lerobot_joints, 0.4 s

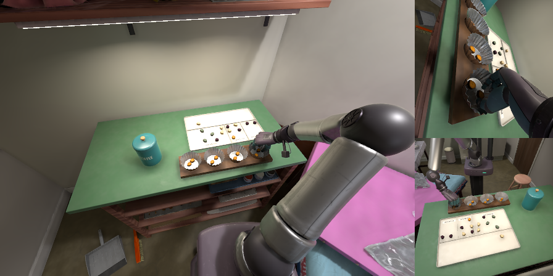R joints 49 42 23 97 34 45 -129, 521 -151 32, 19 -8 -98, 38 93 0, 14, tips 15 27 124, 15 67 125, 6 44 75, -10 40 66, -22 39 59. Torso joints 647. Base. Camera 21 148 692, 67 -3 -74, -5 -100 0
{"j1.pos": 49.3, "j2.pos": 41.6, "j3.pos": 23.1, "j4.pos": 97.5, "j5.pos": 34.2, "j6.pos": 44.7, "j7.pos": -128.8, "grip.pos": 14, "thumb_x.pos": 15.3, "thumb_y.pos": 26.5, "thumb_z.pos": 124.2, "index_x.pos": 15.3, "index_y.pos": 67.1, "index_z.pos": 125.2, "middle_x.pos": 6.2, "middle_y.pos": 43.8, "middle_z.pos": 74.5, "ring_x.pos": -9.9, "ring_y.pos": 40.0, "ring_z.pos": 66.0, "little_x.pos": -21.6, "little_y.pos": 39.0, "little_z.pos": 59.3, "t1.pos": 647.2, "forward.pos": 0.0, "left.pos": 0.0, "turn_left.pos": 0.0}

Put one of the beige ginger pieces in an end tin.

{"j1.pos": 44.6, "j2.pos": 36.3, "j3.pos": 22.8, "j4.pos": 93.0, "j5.pos": 31.9, "j6.pos": 51.6, "j7.pos": -118.5, "grip.pos": 18, "thumb_x.pos": 15.3, "thumb_y.pos": 24.5, "thumb_z.pos": 124.2, "index_x.pos": 15.3, "index_y.pos": 69.0, "index_z.pos": 125.2, "middle_x.pos": 6.1, "middle_y.pos": 43.9, "middle_z.pos": 74.8, "ring_x.pos": -9.9, "ring_y.pos": 39.8, "ring_z.pos": 65.9, "little_x.pos": -21.7, "little_y.pos": 38.9, "little_z.pos": 59.3, "t1.pos": 647.1, "forward.pos": 0.1, "left.pos": 0.0, "turn_left.pos": 0.0}
